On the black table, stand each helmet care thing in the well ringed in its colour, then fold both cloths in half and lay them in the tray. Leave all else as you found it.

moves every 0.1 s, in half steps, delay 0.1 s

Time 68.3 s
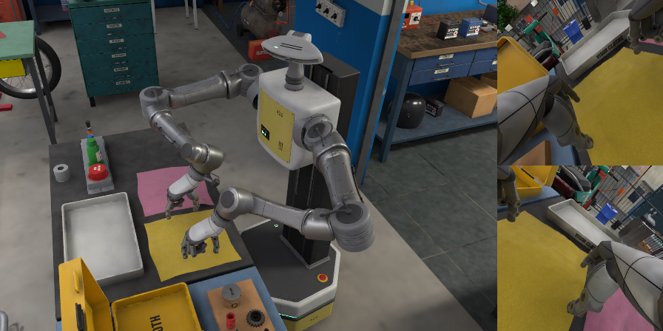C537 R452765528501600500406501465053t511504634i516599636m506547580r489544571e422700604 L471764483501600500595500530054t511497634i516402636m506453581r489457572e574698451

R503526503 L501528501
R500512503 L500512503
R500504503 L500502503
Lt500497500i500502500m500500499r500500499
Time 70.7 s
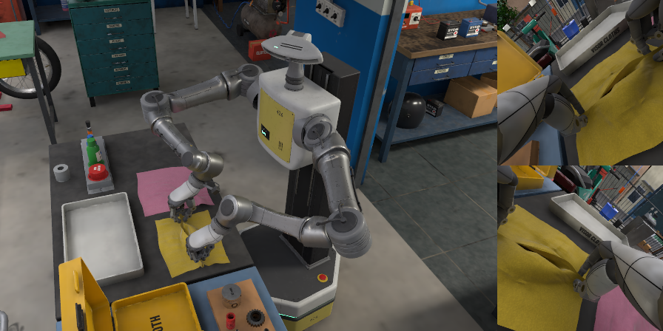C537 R452772527501600500406501465000t518544630i518563632m507547570r489545562e423704604 L471771483500600499595500530000t517459632i518441632m507451568r489454560e573704451

Rt499507498i501490497m500501498 Lt500488496
R503500503t499508498m500501499r499502499 Lt500488496
R501500504t500508498 Lt500488496
Rt500509497i502489496 Lt501488496i502512496
Rt500509497i502488496 Lt501488496
Rt500509497 L501502501t501488496
Rt500509497 Lt501487495i502513495
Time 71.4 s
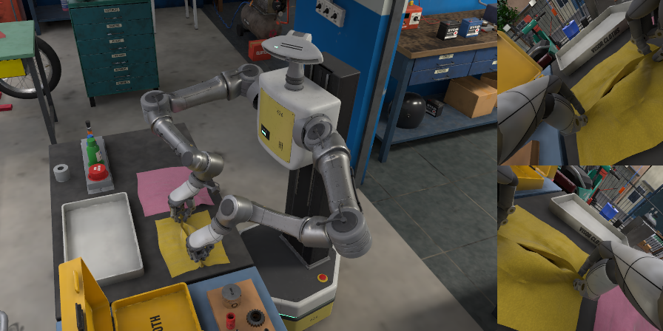C537 R452772527501600500406501465000t518545631i518562633m507548568r488547560e423704604 L471771483500600499595500530000t517458632i519441633m507451568r489454560e573704451

Rt500510497i502487496 Lt501487495
R503500503t500510497 Lt501487495
Rt500510496 L501500501t501486495
R500500503t500511496i502485495 Lt501486495
R500498503t500511496 L501498501t501486495
Rt500512496 Lt501486495
Rt501513495i503485494 Lt501486495
Rt501513495 Lt501486495i501514495
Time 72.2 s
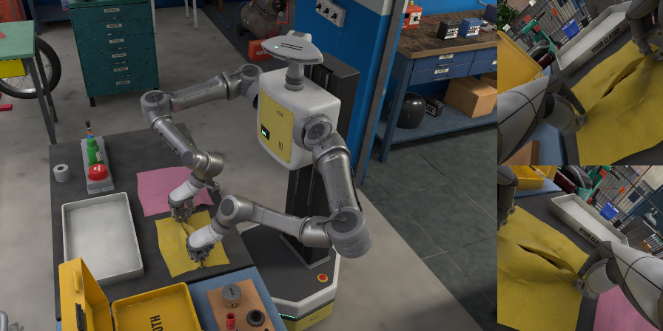C537 R452771527501600500406501465000t518545632i517562634m507548568r488547560e423704604 L471771483500600500595500530000t517458632i519441633m507451568r489454560e573703451

Rt501513495 Lt501486495
Rt501513495 Lt501486495
Rt501513495 Lt501485494i503514494
Rt501513495 Lt501484494
Rt501513495 Lt501484494
Rt501513495 Lt501485495
R501494501t501513495 L501494504t501485495
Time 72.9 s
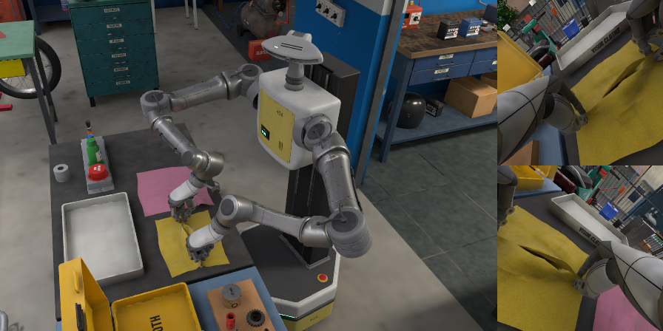C537 R452771528501600500406501465000t518545632i518561634m507548568r488547560e423704604 L471771483500600499595500530000t517458633i519442634m507451568r489454560e573703451

R501486501t501513495 L501486504t501485495i501515494
R500476500t501513495 L498476504t501485494
R501470499t501513495e499492501 L500470506t501485494
R503460500t501513495 L501460507t501484494i503515494
